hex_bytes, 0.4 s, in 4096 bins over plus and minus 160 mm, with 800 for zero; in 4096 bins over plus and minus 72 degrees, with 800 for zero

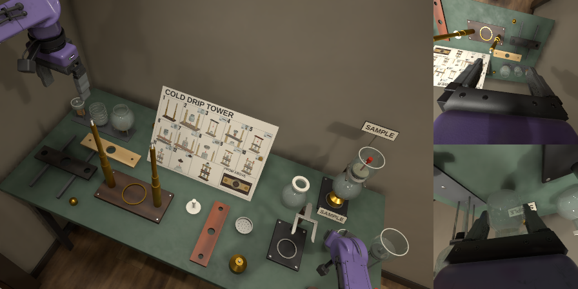R 496 950 361, 34 82 46, -81 0 59, 71. L -309 567 575, 0 100 0, -93 0 37, 94. Base. Camera 1729, 8 79 60, 99 -11 0

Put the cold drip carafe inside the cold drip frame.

A077854917FC7FF7F35C9800800800800800800000800800800
